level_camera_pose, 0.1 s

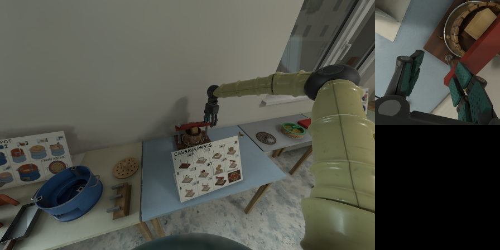R 166 531 748, 1 100 1, -56 -1 83, 56. Base. Camera 779, 0 60 80, 100 0 0
R541633437501600501444499583056 B500500500

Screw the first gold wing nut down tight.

R536633438500600501440500580056
